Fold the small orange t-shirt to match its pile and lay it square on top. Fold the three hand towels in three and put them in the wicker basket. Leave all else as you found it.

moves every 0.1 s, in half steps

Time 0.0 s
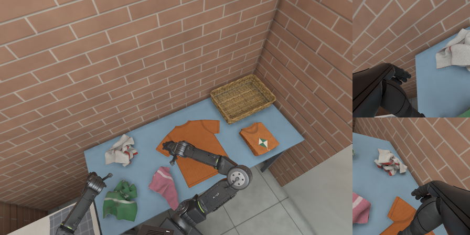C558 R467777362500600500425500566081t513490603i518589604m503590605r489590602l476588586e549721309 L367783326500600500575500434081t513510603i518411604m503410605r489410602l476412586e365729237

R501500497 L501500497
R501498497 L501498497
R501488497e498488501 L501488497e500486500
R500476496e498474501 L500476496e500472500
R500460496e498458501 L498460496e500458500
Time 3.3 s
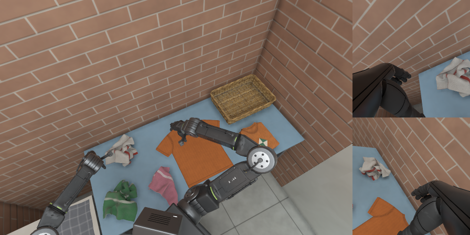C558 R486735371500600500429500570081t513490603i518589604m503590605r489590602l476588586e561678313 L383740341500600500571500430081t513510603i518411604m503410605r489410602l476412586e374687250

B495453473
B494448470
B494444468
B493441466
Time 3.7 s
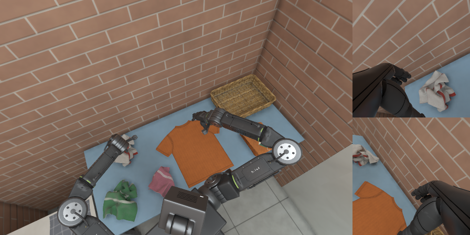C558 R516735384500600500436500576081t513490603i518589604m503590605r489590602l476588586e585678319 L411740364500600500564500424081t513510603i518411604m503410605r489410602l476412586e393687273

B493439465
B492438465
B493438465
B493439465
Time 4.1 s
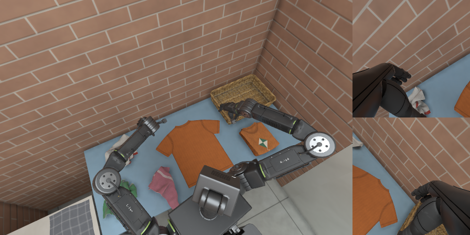C558 R552735396500600500444500583081t513490603i518589604m503590605r489590602l476588586e614679324 L446740386500600500556500417081t513510603i518411604m503410605r489410602l476412586e418687298

B493441466
B493444468
R497500495 B494448470
B495452472
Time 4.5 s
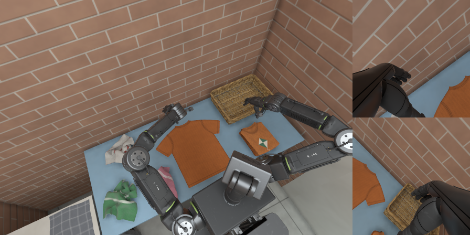C558 R585735403500600500452500588081t513490603i518589604m503590605r489590602l476588586e640678325 L479740403500600500548500412081t513510603i518411604m503410605r489410602l476412586e443687318

B496458476
B496464480
B497471483
B498479487
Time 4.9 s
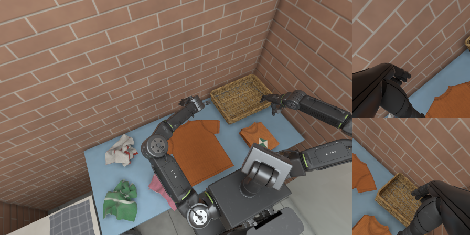C558 R606735406500600500457500590081t513490603i518589604m503590605r489590602l476588586e658678325 L499740413500600500543500410081t513510603i518411604m503410605r489410602l476412586e460687330

B499487492
B499494497
hold
hold
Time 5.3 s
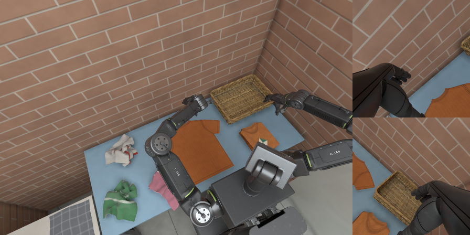C558 R609735406500600500458500591081t513490603i518589604m503590605r489590602l476588586e662678325 L502740414500600500542500409081t513510603i518411604m503410605r489410602l476412586e464687333

hold
hold
hold
hold
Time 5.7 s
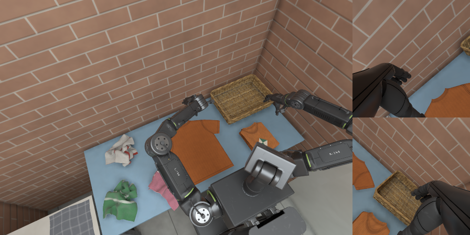C558 R609735406500600500458500591081t513490603i518589604m503590605r489590602l476588586e662678325 L503740414500600500542500409081t513510603i518411604m503410605r489410602l476412586e465687333

hold
hold
Re509514505
Re526544512
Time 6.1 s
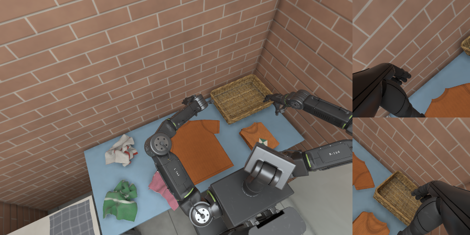C558 R609735406500600500458500591081t513490603i518589604m503590605r489590602l476588586e662679325 L502740414500600500542500409081t513510603i518411604m503410605r489410602l476412586e465687333

Re541572521
R501502497e544588528
Re540594534
Re532592536
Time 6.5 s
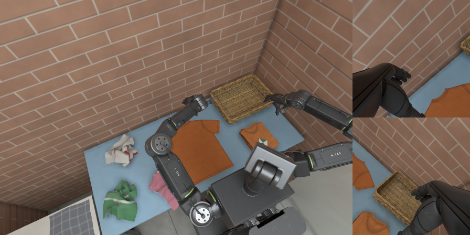C558 R609735406499600500458500591081t513490603i518589604m503590605r489590602l476588586e669692329 L503740414500600500542500409081t513510603i518411604m503410605r489410602l476412586e465687333

Re524588537
Re519582535 Lm500501500r500501500
R488510497500496500500t500506501i500494501m500494500r500494500l500496502e509564538 L493510494500504500500t500494501i500506501m500506500r500506500l500504502
R472526498500492500500t500511501i500489501m500488500r500488500l500491504e502540537 L484524490500512500500t500489501i500511501m500512500r500512500l500509504
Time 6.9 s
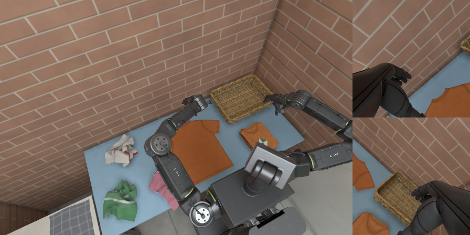C558 R608736406499600500457500590081t513493604i518585605m503587605r490587602l476586587e673706334 L502741414500600500541500409080t513507604i518415605m503414605r490414602l476414587e464687333

R450550497499486498500t500511501i500487501m500488500r500488500e495528546 L468544484500524500500t500489501i500513501m500512500r500512500
R428572496501480497500t500512500i500489500m500488500r500488500 L452562478500534500500t500488500i500511500m500512500r500512500
R411586493502474499500t500512500i500489500m500488500r500488500l500493503 L442574476502540499500t500488500i500511500m500512500r500512500l501507503
R405592490500472500500t500512500i500489500m500488500r500488500l501489502 L440580475500542500500t500488500i500511500m500512500r500512500l501511502
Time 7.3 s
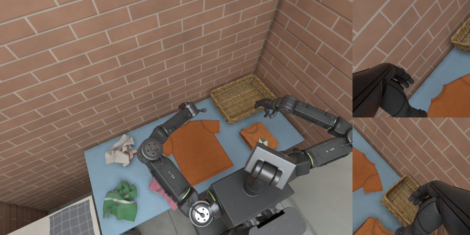C558 R596748406501600500446500584050t513508605i518570606m503571605r490571602l476577591e671711343 L494751411500600500523500403050t513492605i518430606m503430605r490430602l477423591e455693329

R406592484501470502500t500505500i500498500m500499500r500495500l501491502 L442578474500542500500t500498500i500501500m500501500r500505500
R409588481501470502500t501518497i500492499m500496499r500495500l500491500 L443576474500542500500t500487498i500506499m500503499r500505500l500509500e445548462
R410584474501470502500t500503500i500496500m500496500l500498500 L446574475502542499500t500499500i500503500m500503500l499500500e452544463
R409580470500470500500t500502500i500496500m500495500l500497500 L444572475501540497500t500496500i500505500l500502500
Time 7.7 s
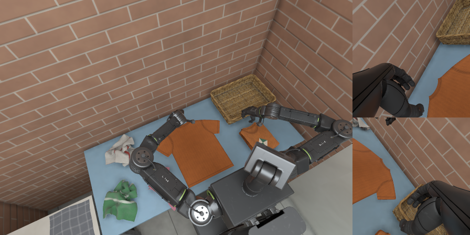C558 R581762404500600500432500574032t513519604i518563605m503565605r490564602l477567592e667718356 L485764407500600500498500400037t513484604i518436605m503434605r490436602l477432592e445701323

R409576466500468500500t500504500i500496500m500498500 L445570477499538498500t500495500i500503500m500501500
R408574464500468500500t500498500i500501500m500499500 L448566478500536500500t501479495i500511498m500504499
R410568458501468502500i500501500 L449562480500536500500t500496500i500503500m500502500l500501500
R410562454501466502500 L452558478502534499500t500506501i500497501
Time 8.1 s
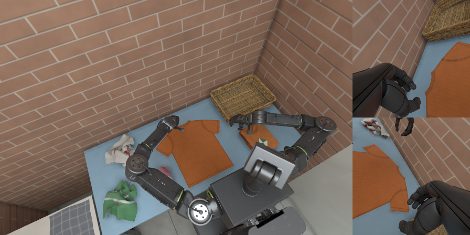C558 R565775398500600500420500560034t513517604i518563605m503563605r490564602l477566592e659731368 L476775404500600500476500403021t513474603i518442605m503438605r490436602l477434592e439709317

R413556446501464502500 L453552480502534499500i500494501m500499501
R411552438500462500500 L455550479500534500500
R412548426500462500500 L456546481500534500500
R413544419500460500500e422562541 L456544481500534500500
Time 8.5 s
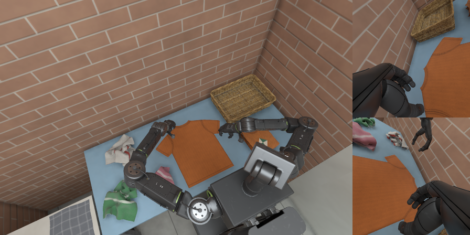C558 R550784387501600500409501541035t513516604i518563605m503563605r490564602l477566592e648743376 L468783401500600500457500410034t513484605i518437605m503437606r490436602l477434592e436717313

R414542410501458502500e419558536 L457540483500534500500
R416538405501456502500 L458538482501534502500
R417538400501456502500 L459538484501532502500
R418536397500456500500 L461538483502532499500
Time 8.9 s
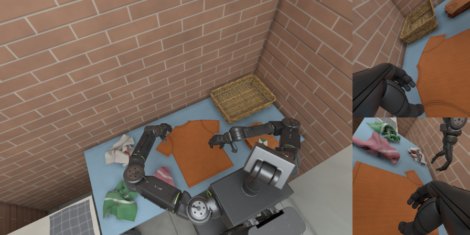C558 R535790371500600501401500516035t513516604i518563605m503563605r490564602l477566592e634754381 L461790398500600500440500420034t513484605i518437605m503437606r490436602l477434592e434725311

R419538394500456500500 L462538485502530499500
R421536393500458500500e393548513 L462538485500530500500
R422538395498458501500e392538511 L465540486501528502500
R426540398498460501500e393532504 L465542486501528502500
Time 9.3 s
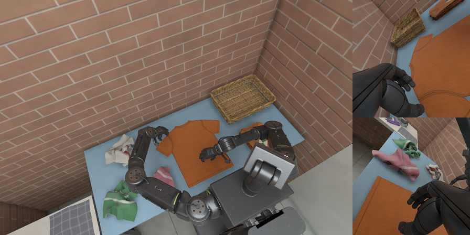C558 R521796354501600500400501491035t513516604i518563605m503563605r490564602l477566592e615763383 L454796396500600500427500432034t513484605i518437605m503437606r490436602l477434592e435732311

R428546403498462501500e397534493 L467546487500526500500
R429548410499466503500e402534484 L467548487500524500500
R430554418499470503500 L470554488500520500500
R433558428501472502500 L471558489501520502500
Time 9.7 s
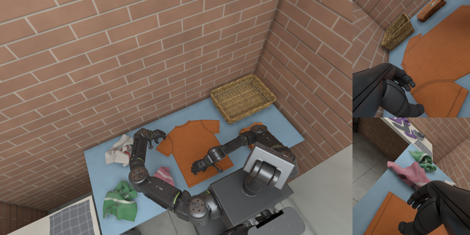C558 R508805339501600500404501471035t513516604i518563605m503563605r490564602l477566592e598769381 L448805394501600500418501442034t513484605i518437605m503437606r490436602l477434592e437738313

R440564438501476502500e430534464 L473564490501516502500
R448570449500482500500e444536460 L478570491499514503500
R458568462498486501500 L483568492499510503500
R469560472498490501500 L489558494501508502500
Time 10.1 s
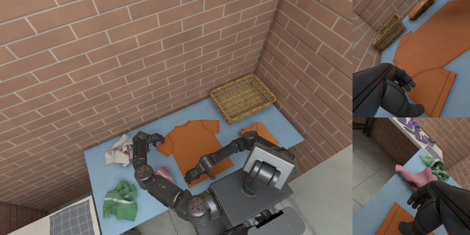C558 R499816330501600500408501460035t513516604i518563605m503563605r490564602l477566592e587775375 L444816393501600500414500449034t513484605i518437605m503437606r490436602l477434592e442745317

R482542484 L494540496
R492524493
L502508499
hold
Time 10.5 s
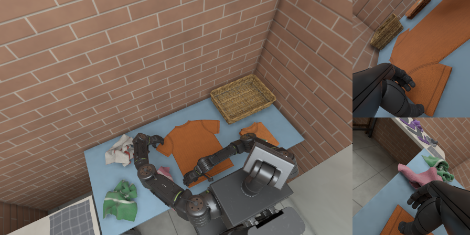C558 R497820329501600500409501458035t513516604i518563605m503563605r490564602l477566592e584777373 L443820393500600501413501450034t513484605i518437605m503437606r490436602l477434592e445748319

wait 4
R504502498 L504500498
hold
hold
L504500498
hold
hold
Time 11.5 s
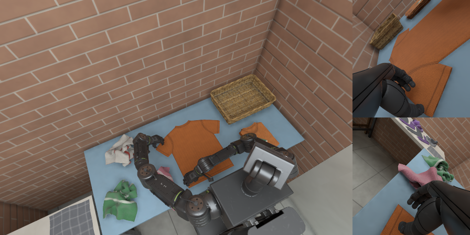C558 R497820329500600500409500458035t513516604i518563605m503563605r490564602l477566592e585777372 L444820393500600501413500450034t513484605i518437605m503437606r490436602l477434592e445748319

R503512501 L504510498
R504522500 L504520498498500501500
R505528502 L506528499
R505530502501500502500 L506530499
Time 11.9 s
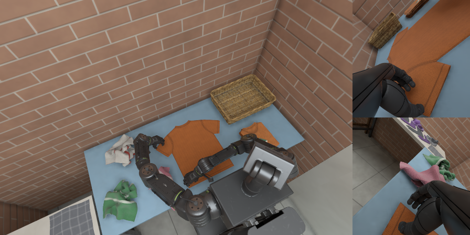C558 R498823329500600500409500458035t513516604i518563605m503563605r490564602l477566592e585778372 L444823393500600500413500450034t513484605i518437605m503437606r490436602l477434592e447750321

R504530503 L507530501
R504530503 L504528500
L504520500
R504512500
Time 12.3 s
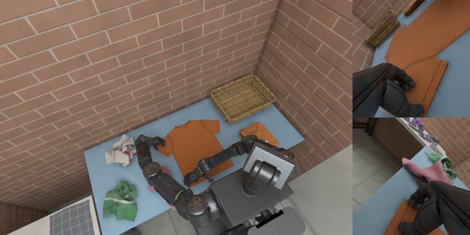C558 R498827330500600500409500458035t513516604i518563605m503563605r490564602l477566592e586779371 L444827393500600500413500450034t513484605i518437605m503437606r490436602l477434592e450753323

R504504498
hold
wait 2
R502504499 L502502499
L502504499
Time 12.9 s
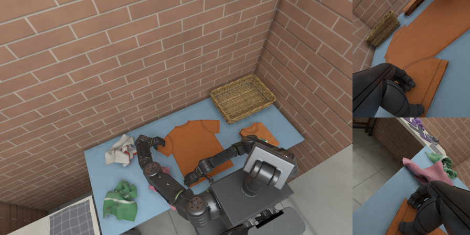C558 R498828330500600500409500458035t513516604i518563605m503563605r490564602l477566592e587779371 L444828393500600500413500450034t513484605i518437605m503437606r490436602l477434592e451753323

R502506499 L504506498
R502506499 L504506498
R502508499 L502506499
R502508499 L502506499
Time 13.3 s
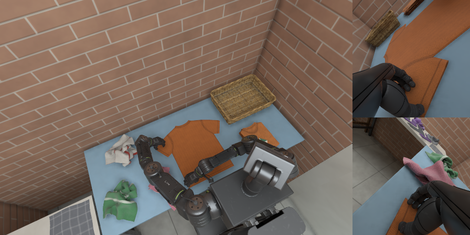C558 R498828329500600500409500458035t513516604i518563605m503563605r490564602l477566592e587780370 L444828393500600500413500450034t513484605i518437605m503437605r490436602l477434592e452753324

R502508499
Li500499500
Rt500500501
R502506499 L501506497
hold
Lt499500500
hold
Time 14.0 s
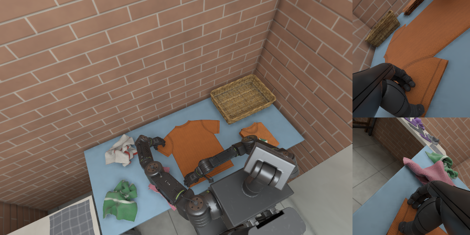C558 R498828329500600500409500458035t512516605i517563605m503563605r490564602l477566592e586780370 L444828393500600500413500450035t513484605i518437605m503437605r490436602l477434592e452754325

Rt501499500
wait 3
Li500499500
hold
Rm500500501
hold
Li500499500
hold
Rt501503500i500497500m500496500r500496500l500498500 Lt500496500i500502500m500503500r500504500l500503500
R503506501t500505500i500495500m500494500r500495500l500496500 L504506500t500495500i500504500m500505500r500505500l500505500
R505506502i500495500r500495500 L507506501t500495500i500504500r500505500
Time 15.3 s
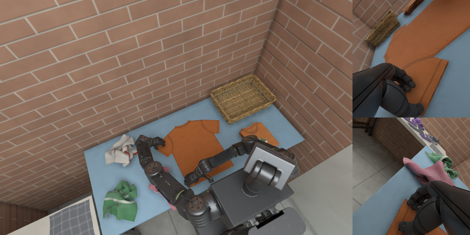C558 R498828329500600500409500458030t512517605i517560605m503559606r490560602l477563592e587780370 L445828393500600500413500450030t512482605i518439605m503440605r490440602l477438592e452754325

R508506503t500505500i500495500m500494500r500495500l500496500 L507506501t500495500i500504500m500505500r500505500l500505500
R508506503t500505500i500495500m500494500r500495500l500496500 L507506501t500495500i500504500m500505500r500505500l500505500
R508506503t500505500i500495500m500494500r500495500l500496500 L507506501t500495500i500504500m500505500r500505500l500505500
R508506503t500505500i500495500m500494500r500495500l500495500 L507506501t500495500i500504500m500505500r500505500l500505500
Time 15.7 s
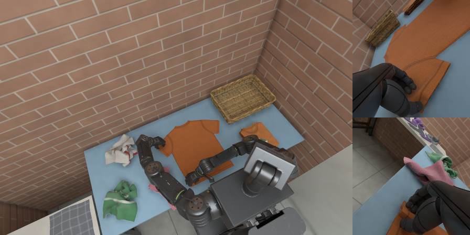C558 R499828330500600500409500458019t512522605i517554605m503552606r490554602l477558592e587779371 L446828394500600500413500450021t512478605i518444605m504445605r490446602l477444592e452754325

R508506503t500505500i500495500m500494500r500495500l500495500 L507506501t501494500i500504500m500505500r500505500l500505500
R508506503t500505500i500495500m500494500r500495500l500495500 L507506501i500504500m500505500r500505500l500505500
R508508503t500506500i500494500m500494500r500494500l500494500 L510506502t501494500i500504500m500505500r500505500l500505500
R508506503t500506500i500494500m500494500r500494500l500494500 Lt500493499i500504500m500505500r500505500l500505500
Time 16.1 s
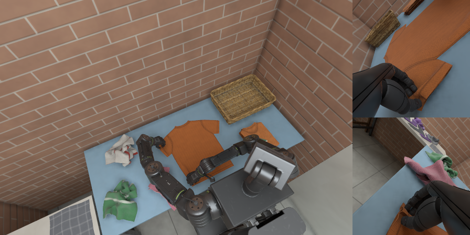C558 R500828330500600500409500458008t512526605i517548606m503546606r490548602l477552592e589779371 L447828394500600500413500450012t512474605i518449605m504450605r490452602l477450592e453754325

R508506503t500507500i500494500m500494500r500494500l500494500 L507506501t500493499i500504500m500505500r500506500l500505500
Rt500507499i500493499m500493499r500494500l500494500 L507506501t500493499i500504500m500505499r500506500l500505500
R505508502t500508499i500493498m500494499r500494500l500494500 Li500504500m500506500r500506500l500506500
Rt501505499i500497499m500497499r500495499l500493500 Lt500495500i500505500m500505500r500506500l500506500
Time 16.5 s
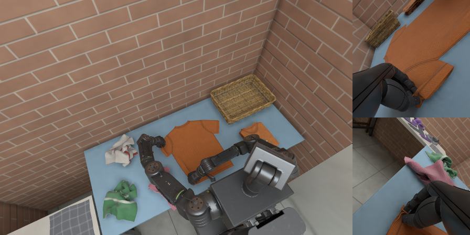C558 R501828331499600500409500458001t512529606i518543606m503542607r489541603l477544592e589779371 L447828395500600500413500450003t513469605i518453605m503455606r489459603l476456592e453754325

Rt503522492i499489496m501493496 Lt500494500i500505500m500505500l501505500
R503506501t505535482i498481491m502489493 Lt500493500i500506500m500506500
R503506501t507542473i497476487m502486491 Lt500497499i500507498m500506499
Rt507542474m502486492r500499500 Lt500496498i500506498m500503499
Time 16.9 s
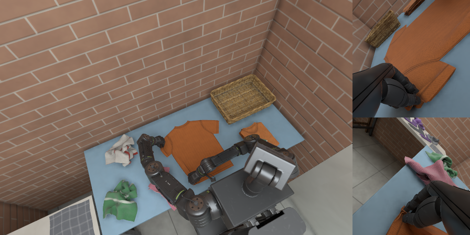C558 R501828331500600500409500458000t512530605i518543606m502542606r489539602l477540592e590779371 L448828395500600500413500450000t513470606i518457606m503459606r489462603l477460592e453754325

Lt502476492i499511496m501506497
Lt504461482i498517492m501509494
Lt506453472i497522487m501512492
Li497523487
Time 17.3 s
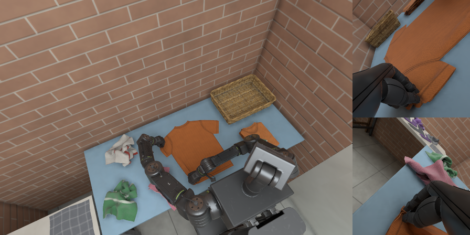C558 R501828331500600500409500458000t512531605i518543606m503542607r489539602l477540592e590779372 L447828395500600500413500450000t513467606i518456606m504458606r489462603l477460592e453754325

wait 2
L504506498
R503502501498500501500 L504498500
R505496502 L507484501502502499500
R508488503498500505500 L512468503503502501500
